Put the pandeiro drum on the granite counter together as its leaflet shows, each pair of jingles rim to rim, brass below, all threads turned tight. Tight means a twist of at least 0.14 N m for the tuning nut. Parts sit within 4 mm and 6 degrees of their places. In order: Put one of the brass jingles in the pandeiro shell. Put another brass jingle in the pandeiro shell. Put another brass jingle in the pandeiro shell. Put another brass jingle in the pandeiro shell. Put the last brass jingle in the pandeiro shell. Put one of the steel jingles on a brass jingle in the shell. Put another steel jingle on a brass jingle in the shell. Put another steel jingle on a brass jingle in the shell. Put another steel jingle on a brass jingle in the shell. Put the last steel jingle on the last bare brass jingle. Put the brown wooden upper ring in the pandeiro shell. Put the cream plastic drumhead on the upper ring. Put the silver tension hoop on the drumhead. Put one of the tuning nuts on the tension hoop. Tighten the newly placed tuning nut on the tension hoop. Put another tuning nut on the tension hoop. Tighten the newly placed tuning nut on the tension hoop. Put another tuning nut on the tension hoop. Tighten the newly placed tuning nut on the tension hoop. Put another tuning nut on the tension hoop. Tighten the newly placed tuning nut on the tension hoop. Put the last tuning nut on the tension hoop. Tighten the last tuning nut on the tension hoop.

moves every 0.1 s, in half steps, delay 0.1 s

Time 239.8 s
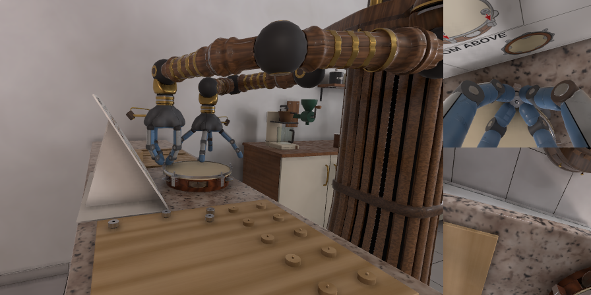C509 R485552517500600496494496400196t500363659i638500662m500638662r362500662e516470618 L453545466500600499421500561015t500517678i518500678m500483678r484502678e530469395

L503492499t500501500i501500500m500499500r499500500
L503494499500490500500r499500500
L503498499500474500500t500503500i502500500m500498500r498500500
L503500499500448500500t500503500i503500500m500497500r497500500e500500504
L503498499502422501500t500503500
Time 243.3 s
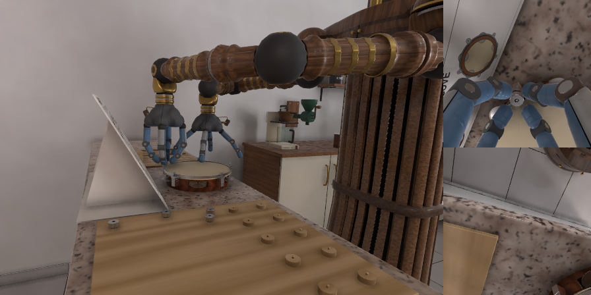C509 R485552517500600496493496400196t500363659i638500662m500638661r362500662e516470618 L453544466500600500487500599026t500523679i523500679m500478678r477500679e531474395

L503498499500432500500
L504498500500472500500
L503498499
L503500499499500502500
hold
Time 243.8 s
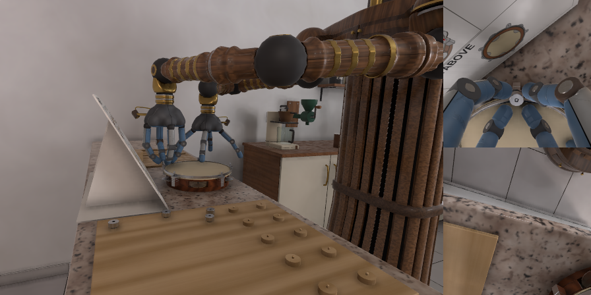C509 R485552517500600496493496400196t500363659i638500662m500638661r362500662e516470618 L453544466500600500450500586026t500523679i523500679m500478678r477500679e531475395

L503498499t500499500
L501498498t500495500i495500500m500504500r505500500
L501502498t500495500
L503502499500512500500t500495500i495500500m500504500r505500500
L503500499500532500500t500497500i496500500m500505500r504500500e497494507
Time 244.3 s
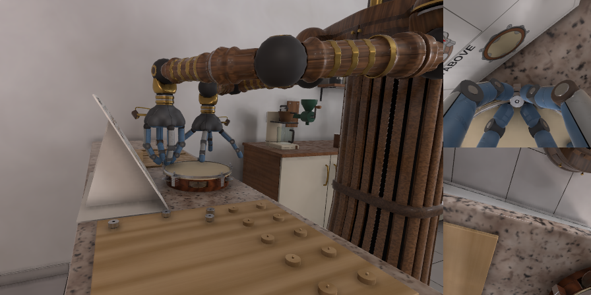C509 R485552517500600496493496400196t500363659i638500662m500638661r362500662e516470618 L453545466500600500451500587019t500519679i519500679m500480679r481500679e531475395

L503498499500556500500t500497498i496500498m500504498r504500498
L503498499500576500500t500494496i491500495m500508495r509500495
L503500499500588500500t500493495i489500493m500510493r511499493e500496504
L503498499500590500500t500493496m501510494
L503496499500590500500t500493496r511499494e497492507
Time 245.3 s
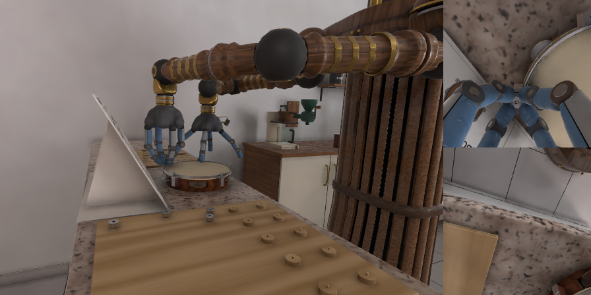C509 R485552517500600496494496400196t500363659i638500662m500638662r362500662e516470618 L453545466499600500586501551014t500516678i517500678m500483677r483500678e531472395

L503496499500592500500e496494509
L503498499500592500500
L503496499500590500500
L503496499500590500500e495496511
L503496499500592500500
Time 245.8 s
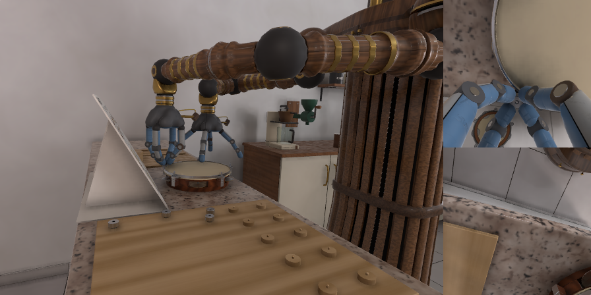C509 R485552517500600496493496400196t500363659i638500662m500638662r362500662e516470618 L453545466500600500594500466014t500516678i517500678m500483677r483500678e531472395

L503496499500592500500
L503496499500590500500e496494509
L503496499500590500500
L503496499500592500500
L503496499500592500500e499496506
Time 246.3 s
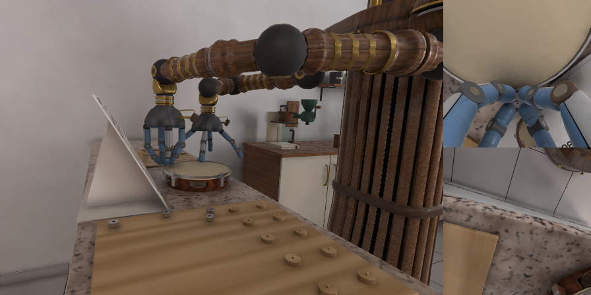C509 R485552517500600496493496400196t500363659i638500662m500638662r362500662e516470618 L453545466500600500532500405014t500516678i517500678m500483677r484500678e531470395

Rm501493505 L503498499500592500500
L503496499500590500500
L503498499502590501500e498498506
Rm501493505 L503498499502592501500
L504498500500592500500
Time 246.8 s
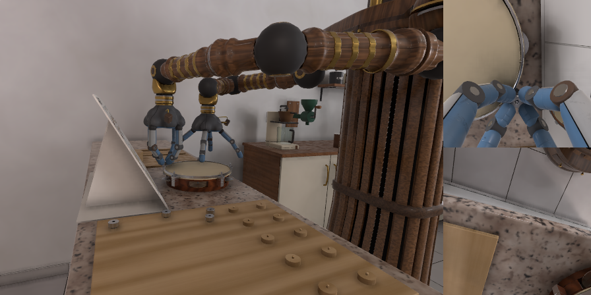C509 R485552517500600496493496400196t500363659i638500662m500639661r362500662e516470618 L453545466500600500447500415013t500516678i517500677m500483677r484500678e531469395

L503498499500590500500e499498508
L503498499500590500500
Rm500492505 L503498499499592502500e500500504
L505502498502592501500t500497499i495501498m501505498r507499496
L503506497500590500500t500500501i499500500m500501500r501500500e501502503
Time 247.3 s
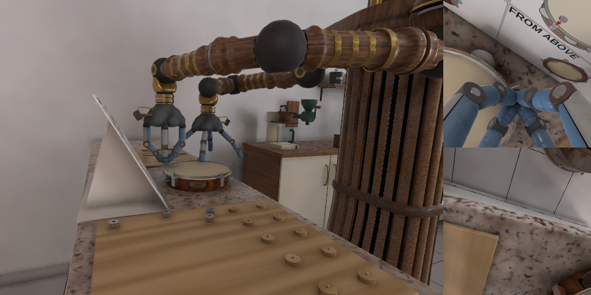C509 R485552517500600496493496400196t500363659i638500662m500639661r362500662e516470618 L453544466500600500401500488006t500512676i513501675m500487675r488500676e530468395

L503506497500590500500t500499500i497499499m500501499r502500499
L503506499500592500500i496499498m500503498r503500498e500502504
L503506499500574500500t500498498i495500497m500504498r504500497
L503506497500536500500t500497498i494500497m500505497r506500497
Lm500506497r507500496
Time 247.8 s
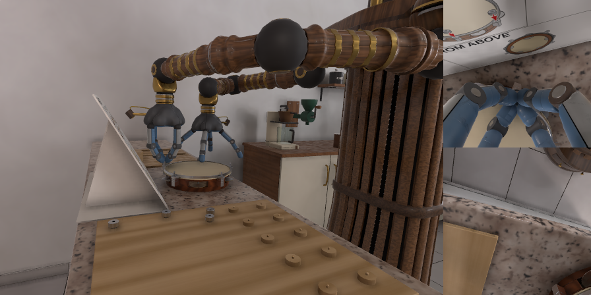C509 R485552517500600496493496400196t500363659i638500662m500638662r362500662e516470618 L453544466500600500420500561006t500512676i513500675m500487675r487500675e530468395

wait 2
L503504499t500498499i495500497m500505498r505500497
L503502499500496500500t500503501i501500500m500499500r500500499
L503502499500486500500t500508502i508500502m500492502r492500502
L503502499500470500500t500510503i511500503m500490503r489500503
L503500499500442500500t500509503i511500504m500489504r489500504e500504504
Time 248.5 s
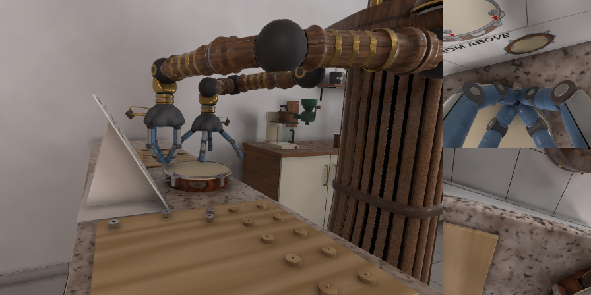C509 R485552517500600496493496400196t500363659i638500662m500638662r362500662e516470618 L453544466500600500417500556013t500517677i516500676m500484676r484500676e530468395

L503498497500418500500i506500502r494500502
L503498497500408500500t500502500i502500501m500498501r498500501e497498507
Rm500494504 L503500499500408500500
L503498499500408500500
L503498499500408500500e499506506
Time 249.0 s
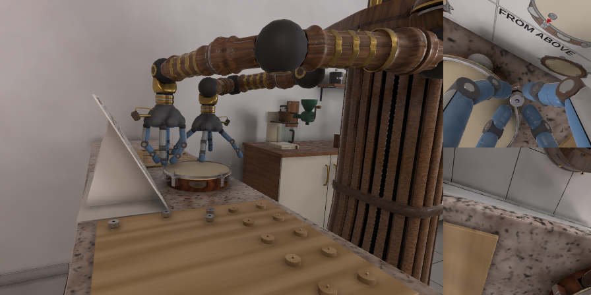C509 R485552517500600496493496400196t500363659i638500662m500638662r362500662e516470618 L453544466500600500402500479028t500524679i524500679m500477679r476500679e531468395

L503498499500408500500
L503498499500408500500e495500511
L504500500498408499500
L503498499500408500500
L503498499500408500500e499506506
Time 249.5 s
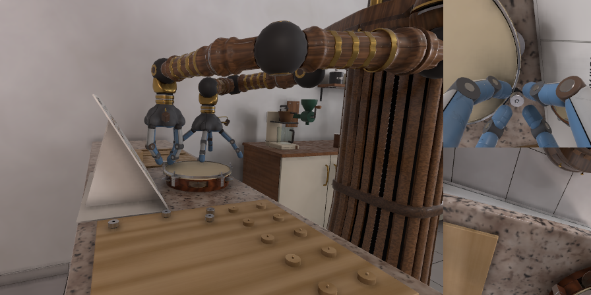C509 R485552517500600496493496400196t500363659i638500662m500638661r362500662e516470618 L453544466500600500456499410028t500524679i524500679m500477679r476500679e531469395

L503498499500408500500
Rm499494505 L502498501500408500500e499502508
L503500499500408500500
Rm499493505 L503498499500410500500e499504506
L503498499500410500500
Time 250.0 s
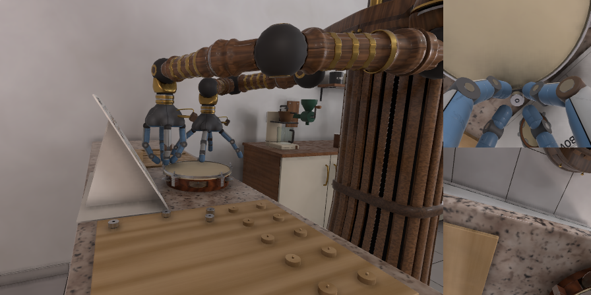C509 R485552517500600496494496400196t500363659i638500662m500639661r362500662e516470618 L453544466500600500543500410028t500524679i524500679m500477679r476500679e531470395

Rm500492505 L501498498500408500500e499502506
L503500499500408500500
L503498499500408500500e500502504
L503498499500408500500
L503496497500408500500
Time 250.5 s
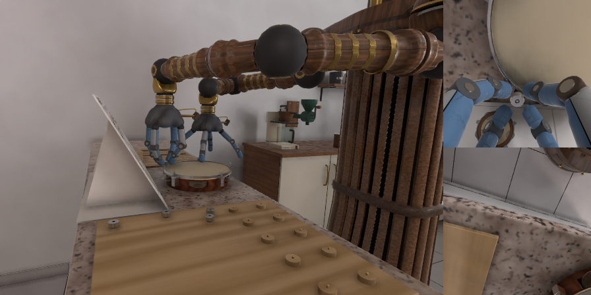C509 R485552517500600496494496400196t500363659i638500662m500639661r362500662e516470618 L453544466500600500597500477028t500524679i524500679m500477679r476500679e531471395

L503498499500408500500e499506506
L503500499500408500500
L503500499500408500500e499504506
L503498499500408500500
L503498499500410500500
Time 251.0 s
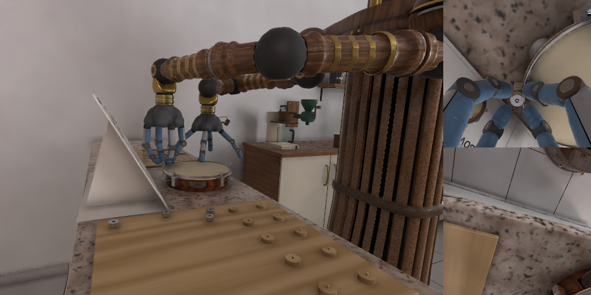C509 R485552517500600496494496400196t500363659i638500662m500638661r362500662e516470618 L453544466500600500579500562028t500524679i524500679m500477679r476500679e531472395

L504500500500410500500e500506504
Rm501492505 L503498499499408502500
L503496499499408502500e497504507
L503498499500408500500
L503498499500408500500e499506508
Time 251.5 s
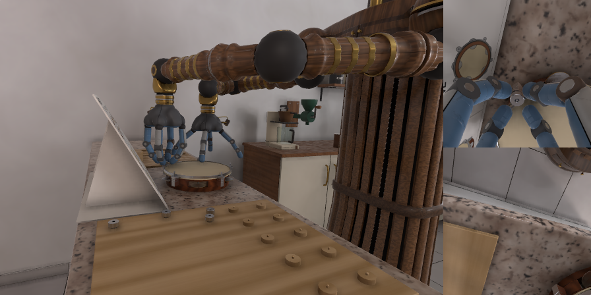C509 R485552517500600496493496400196t500363659i638500662m500638662r362500662e516470618 L453544466500600500501500600028t500524679i524500679m500477679r476500679e531473395

L503500499500410500500
L503498499500440500500
hold
L503498499499498502500
hold
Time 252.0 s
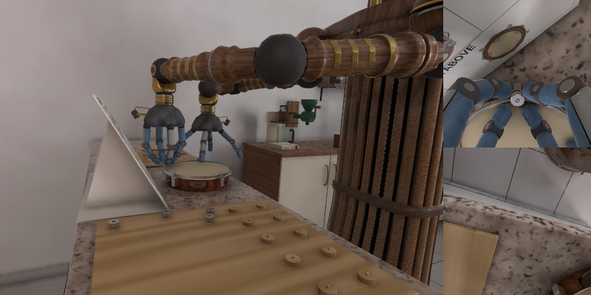C509 R485552517500600496493496400196t500363659i638500662m500638662r362500662e516470618 L453544466500600500450500586028t500524679i524500679m500477679r476500679e531475396

hold
Rm500493505 L503500499t500499500i498500500m500501500r502500500
L503502499500504500500t500496500i495500500m500505500r505500500
Rm500493505 L503502499500520500500r505500500e497494507
Rm500493505 L503500499500540500500t500496500i495500500m500505500r506500500
L503498499500562500500t500496500i495500500m500504500
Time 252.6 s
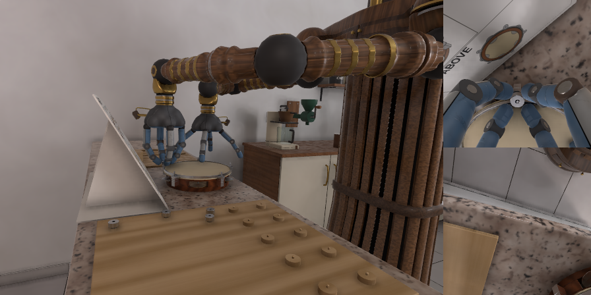C509 R485552517500600496493496400196t500363659i638500662m500638661r362500662e516470618 L453545466500600500456500590021t500521679i520500679m500480679r480500679e531474395

L503498499502582501500t500499500i498500499m500502499r502499499e498498504
L503500499502590501500t500498498i494500496m500506496r506499496
L503498499500592500500t500495496i490500493m501510494r511499493e496494509
L503498499500592500500t500492496i488500493m501511494r512500493
Rm499492505 L503496499500590500500
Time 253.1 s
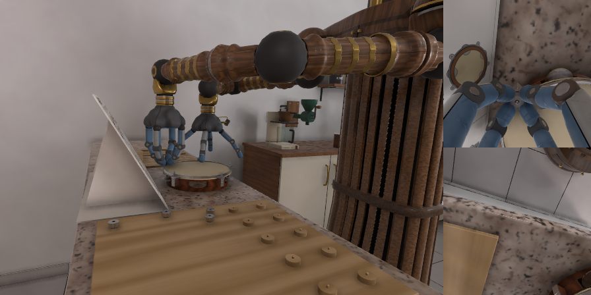C509 R485552517500600496493496400196t500363659i638500662m500639661r362500662e516470618 L453545466500600500530500595015t500518678i517500678m500483678r483500678e531473395

L503498499500590500500t500494497m500510495e499496506
L503498499500592500500
L503500499500592500500e496494509
L503504499501590498500t500498499i497501499m500503499r504499499
Rm500493505 L503506499501590498500i497500499m500502499r503499499
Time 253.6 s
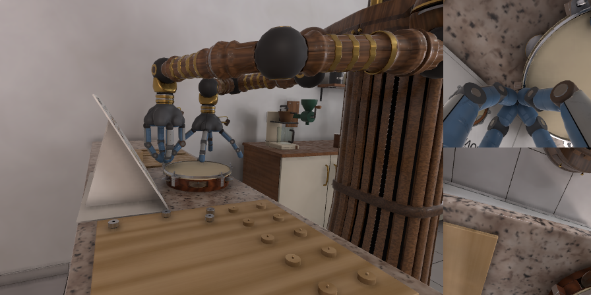C509 R485552517500600496494496400196t500363659i638500662m499638662r362500662e516470618 L453544466499600500593501536006t500514675i513500676m500488675r488501675e531471395

L504506500500592500500i495500498m500504498r504499498e497498507
Rm501493505 L505506498500592500500t500498499i494500497m500505497r506499497
L503506497500590500500i493500497m500506497
L503506497500590500500t500497498i492500496m500507496r508499496e496502509
L503506497500592500500
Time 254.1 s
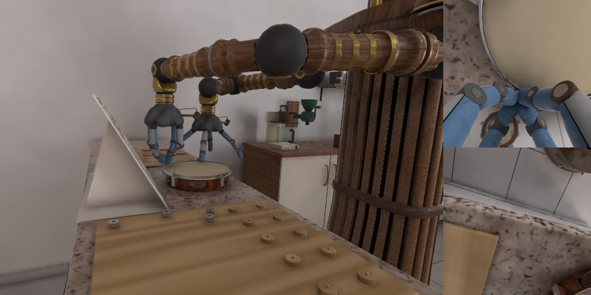C509 R485552517500600496494496400196t500363659i638500662m500639661r362500662e516470618 L453544466500600500587500451006t500514676i513500676m500488676r488501676e531471395

L503506497500592500500e496500509
L503506497500590500500t500498499
L503506497500590500500
Rm500492505 L503506497500592500500e496500509
L503506497500592500500
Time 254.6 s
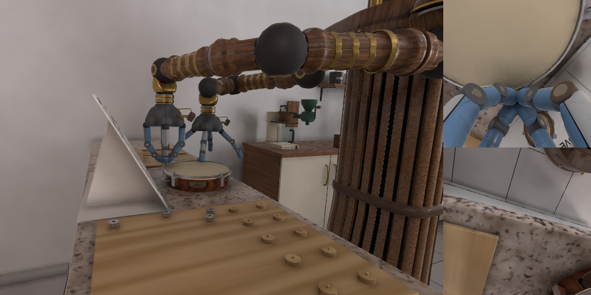C509 R485552517500600496493496400196t500363659i638500662m500639661r362500662e516470618 L453544466500600500517500401005t500513675i513500676m500488676r488501676e531470395

L503506497500590500500
L503506497499590502500e497504507
L503506497499592502500
L503506497500592500500e496500509
L502506496500590500500
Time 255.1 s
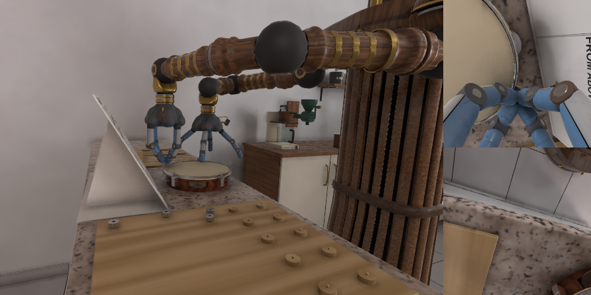C509 R485552517500600496493496400196t500363659i638500662m500638662r362500662e516470618 L453544466500600500434500425005t500513675i513500676m500488676r488501676e531469395

Rm501492505 L502506496500590500500e500504504
L502506496500590500500
L503506499500592500500e499500506
L503506499500592500500
Rm500493505 L503506499500590500500
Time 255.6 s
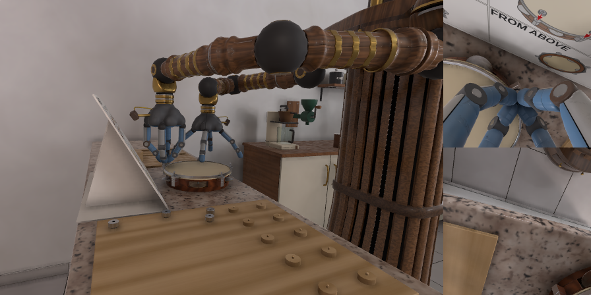C509 R485552517500600496493496400196t500363659i638500662m500638662r362500662e516470618 L453544466500600500400500504005t500513675i512500676m500488676r488501676e530468395

L503506499500588500500e500500504
L503506499500560500500
L503506499500522500500
hold
hold
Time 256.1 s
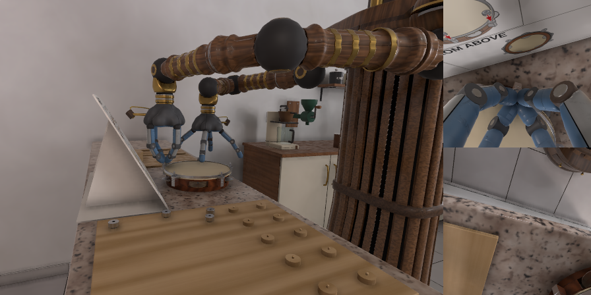C509 R485552517500600496493496400196t500363659i638500662m500638661r362500662e516470618 L453544466500600499421500562005t500513675i512500676m500488676r488501676e530467396

L503504499i494500496m500506496r507499496
L503502499500496500500t500502501i499500499m500500499r501499499
L503502499500486500500t500508503i507500502m500493502r493499502
L503502499500470500500t500510503i510500503m500489503r489500503
L503500499500442500500t500509503i512500504r488500504
L503500499500416500500t500504501m500493502r492500502e500500504
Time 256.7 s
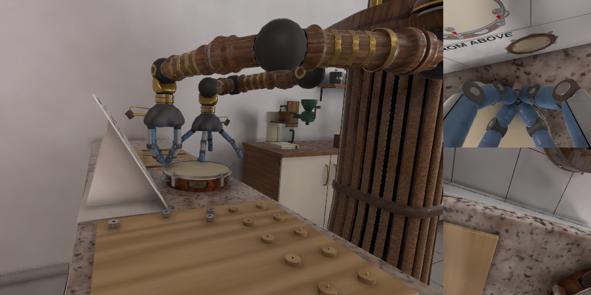C509 R485552517500600496493496400196t500363659i638500662m500639661r362500662e516470618 L453544466500600500415500553017t500520678i517500677m500483677r483500677e530468395

L503498499499408502500i503500501m500497501r497500501
L503496499499408502500
L503498499500408500500i499500500r501500500e499506506
L503500497500408500500
Rm500492505 L503500499500408500500e499506506
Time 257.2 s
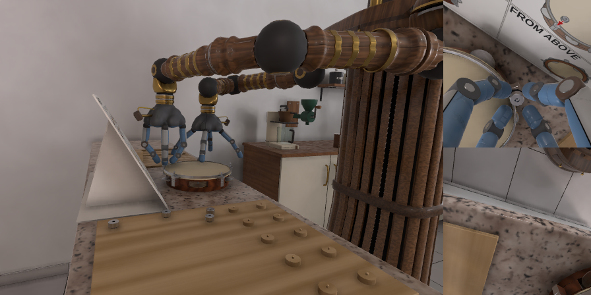C509 R485552517500600496493496400196t500363659i638500662m500639661r362500662e516470618 L453544466500600500405500470027t500523679i524500679m500477679r476500679e530468395

L503498499500408500500
L503498499500408500500e499504506
L503500499500408500500
L503498499500408500500e495500511
L504498500500408500500
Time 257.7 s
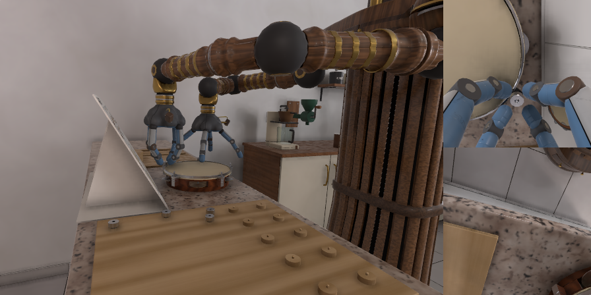C509 R485552517500600496494496400196t500363659i638500662m500638662r362500662e516470618 L453544465500600500464500407027t500524679i523500679m500477679r477500679e531469395

L503498499500408500500
L503500499500408500500e499502506
L503500499500410500500
L503496499500410500500
L503498499500408500500e499504506
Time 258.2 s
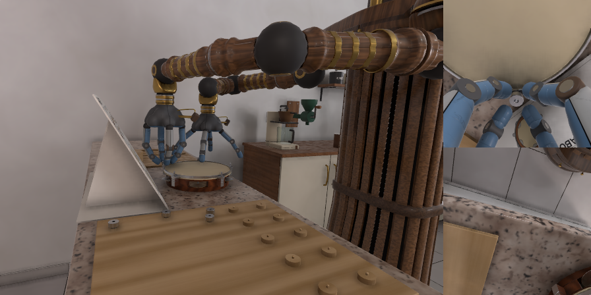C509 R485552517500600496494496400196t500363659i638500662m500638662r362500662e516470618 L453544466500600500550500414027t500524679i523500679m500477679r477500679e531470395

L503498499500408500500
L503498499500408500500e499504506
L503500499500408500500
L501498498500408500500e499502506
L503498499500408500500
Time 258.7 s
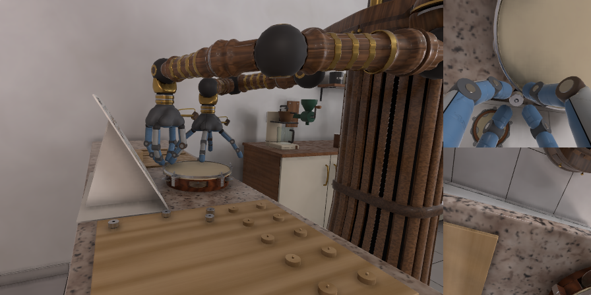C509 R485552517500600496494496400196t500363659i638500662m500638662r362500662e516470618 L453544466500600500599500486027t500524679i523500679m500477679r477500679e531471395

L503498499500408500500
L503500499500408500500e499506506
Rm501494505 L503498499499408502500
L503498499499410502500
Rm500493505 L504498500500410500500e500504504
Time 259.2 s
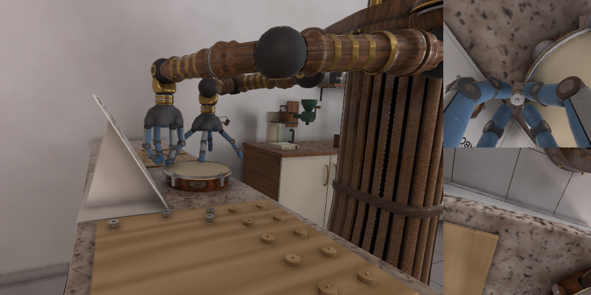C509 R485552517500600496494496400196t500363659i638500662m500638662r362500662e516470618 L453544466500600499573500569027t500524679i523500679m500477679r477500679e531471395

L503498499500408500500
Rm500492505 L503498499500408500500
L503500499500408500500e499508508
L503498499499408502500
L503498499499410502500e501504503
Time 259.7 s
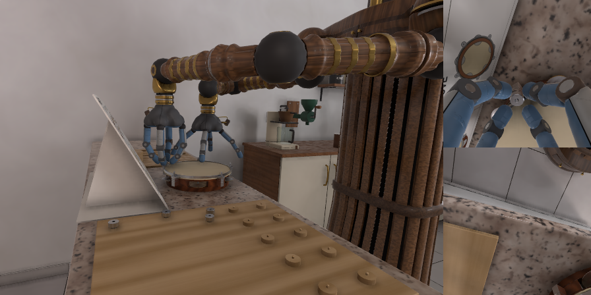C509 R485552517500600496493496400196t500363659i638500662m500639661r362500662e516470618 L453545466500600500492500600027t500524679i523500679m500477679r477500679e531473396

L503500499500440500500
L503498499
L503498499500498500500
Rm500492505 L503498499
Lt500499500i497500500m500502500r502500500
L503496499t500495500i494500500m500505500r506500500
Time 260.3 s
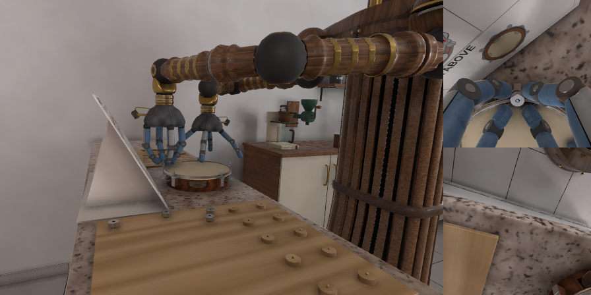C509 R485552517500600496493496400196t500363659i638500662m500638662r362500662e516470618 L453544466500600500450500586027t500523679i523500679m500477679r477500679e531474396

L503494499
Lt500495500i494500499m500505500r506500499
Lt500495500i494500499m500505500r506500499
Lt500495500i494500500m500505500r506500500
L503498499t500497500i499500500m500506500r500500499
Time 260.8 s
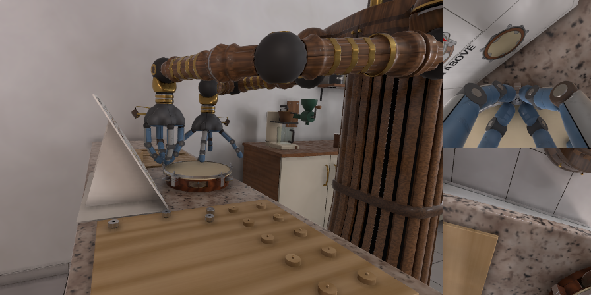C509 R485552517500600496493496400196t500363659i638500662m500638662r362500662e516470618 L453544466500600500450500587014t500517679i516500679m500483679r484500679e531473395

Lt500498499i496500498m500503498r503500498
Lt500495497i490500494m500508495r509500495
Rm500493505 L503504499
L503506499t500495498m500506497r508500497
L503512499500512500500t500496498i493500497m500506497r507500497
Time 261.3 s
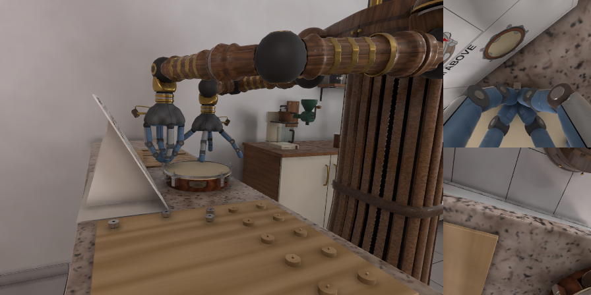C509 R485552517500600496493496400196t500363659i638500662m500638662r362500662e516470618 L453543466500600500450500587005t500513678i512500678m500488677r488500678e531473396

Rm500493505 L503516499500528500500t500495498i491500496m500507497r509500496
L503518499500554500500t500495497i490500495m500509495r510500495e500504504
L503518499500578500500t500494497i489500494m500510495r511500494e498498506
L503518499500588500500t500494496i488500493m500511493r512500493e501506503
L503518499501590498500t500493496i487501493m501512493r513499493e499506506
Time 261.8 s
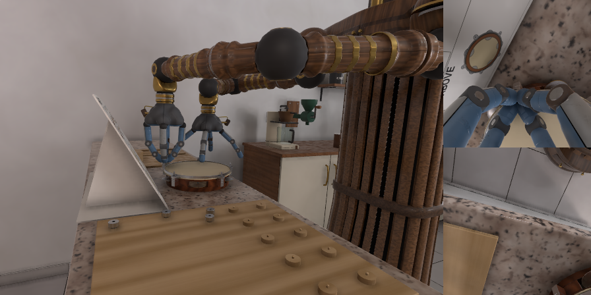C509 R485552517500600496493496400196t500363659i638500662m500639661r362500662e516470618 L453543466499600499496501600003t500511677i512499678m499489677r488501677e531472396

Rm501492505 L503518499501592498500t500493495i486501492m501513492r514499492e499506506
L503518499500592500500t500492495i485501491m501514492r515499491e500510504
L503518499500592500500t500491495i484501490m501515491r516499490e500508504
L504516500501592498500t500491494i483501489m501516490r517498489e500502504
L504516500501590498500t500490494i482501489r518498489e500504504
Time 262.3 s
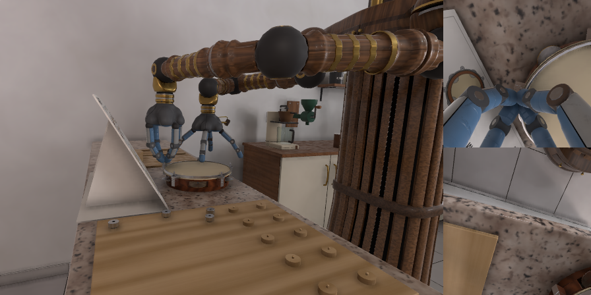C509 R485552517500600496493496400196t500363659i638500662m500638662r362500662e516470618 L453544466499600500574501567002t500511677i511499677m499489677r488502677e531471395

L504516500500590500500t500489494i481501488m501518489r519498489e500510504
L505516498500592500500t500489493i480501487m502519488r520498488e497508507
L505516498500592500500t500488493i478501486m502520487r521498487e497508507
L505516498500592500500t500488492i477501485m501521486r522499486e497510507
L505516498500592500500t500487491i476501484m501522485r523499484e497508507
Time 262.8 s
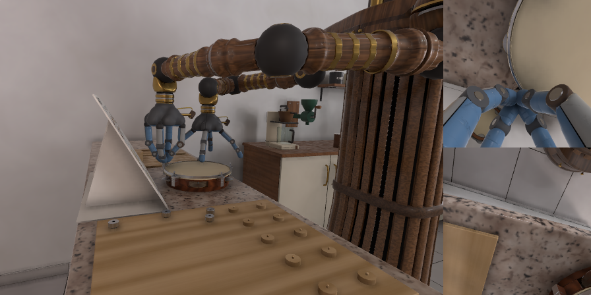C509 R485552517500600496493496400196t500363659i638500662m500638662r362500662e516470618 L453544466499600500599501486001t500510676i511499677m498489677r488501677e531470395

L503516497498590499500e499504508
L503516497498590499500e499506508
L503516497501592498500r524498485e499510506
L503516497501592498500e500504504
L503516497500590500500
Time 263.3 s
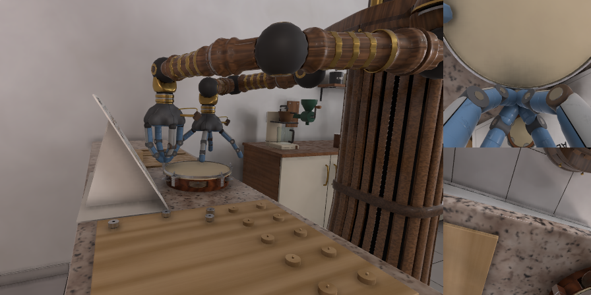C509 R485552517500600496493496400196t500363659i638500662m500638662r362500662e516470618 L453544466500600501552501415001t500510676i511499677m498490677r488502677e531470395

L503516497498592499500
L503516497498592499500e498508510
Rm500494505 L503516497500592500500t500487492e501504503
L502516496500592500500e500508504
Rm500493505 L502516496500592500500e500508504
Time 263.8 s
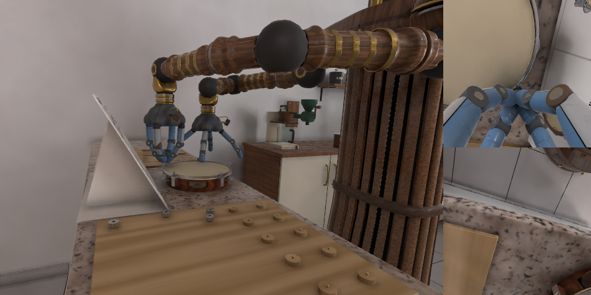C509 R485552517500600497493497400196t500363659i638500662m500639661r362500662e516470618 L453544466500600500468500405001t500510676i511498677m498489677r488502677e530469395

L502516496500592500500e501506503
Rm501492505 L502516496500592500500e500508504
L502518496500582500500m504522485e500512504
L502522496500560500500e500512504
L502524496500544500500e500512504
